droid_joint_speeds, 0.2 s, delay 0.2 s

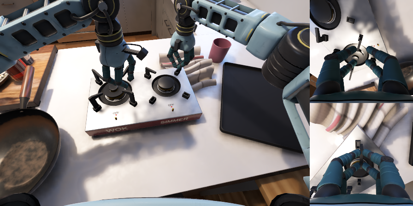R joints 97 13 -97 53 -82 90 -16, 600 -101 136, 1 -1 -100, -57 -82 1, 1, tips 19 -8 130, 19 9 131, -19 8 131, -19 -9 130. L joints 93 35 -77 103 -84 103 -131, 447 103 198, 1 -2 -100, -94 34 -1, 20, tips 19 18 131, 19 -18 131, -19 -18 131, -19 18 131. Torso joints 751. Base. Head 0 55. Camera 127 0 525, 57 0 -82, 0 -100 0

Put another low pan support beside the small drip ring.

[0.01, -0.08, -0.05, -0.02, -0.08, -0.03, 0.00, 1.00, 0.003, -0.001, 0.006, 0.000, 0.000, 0.000, 0.000, -0.001, -0.008, 0.000, 0.000, -0.005, 0.00, 0.00, 0.00, 0.00, 0.00, 0.00, 0.00, 0.82, 0.000, 0.000, 0.000, 0.000, 0.000, 0.000, 0.000, 0.000, 0.000, 0.000, 0.000, 0.000, 0.000, 0.000, 0.000, 0.00, 0.00, 0.00]
